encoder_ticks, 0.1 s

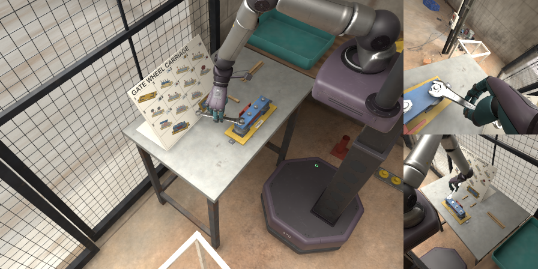R joints -31 73 -14 87 -103 -53 29, 435 267 882, -2 1 -100, -36 93 1, 13, tips 15 32 124, 24 60 126, 6 61 125, -10 44 56, -22 42 51. Torso joints 887. Base. Camera -75 898 1883, 42 -42 -81, -76 -65 -6
1694,2875,1890,3035,877,1448,2384,13,15,32,124,24,60,126,6,61,125,-10,44,56,-22,42,51,887,0,0,2048

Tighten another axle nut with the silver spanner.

1717,2863,1900,3072,935,1480,2377,1,19,50,118,22,48,122,5,55,123,-10,44,56,-22,42,51,887,0,0,2048
